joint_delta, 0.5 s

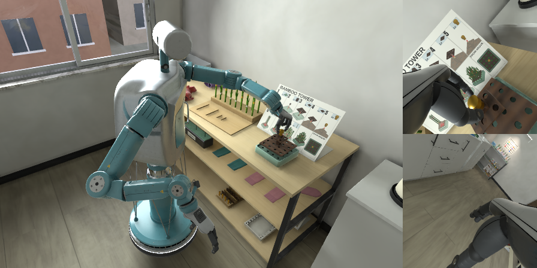R joints -30 42 35 129 29 -74 41, 324 -502 58, -1 -1 -100, 82 -58 0, 96, tips 15 -12 123, 21 106 124, 4 106 125. L joints 89 10 -83 63 43 -90 87, 651 105 160, 0 0 -100, -82 -57 0, 18, tips 15 -24 124, 15 -70 125, 6 -43 74. Torso joints 296. Base. Camera 372 -1024 879, -10 81 -57, 99 14 2

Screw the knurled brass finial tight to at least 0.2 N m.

Rt500500500i500500500 L500500500500500500500482t501482496i502518496m500500499
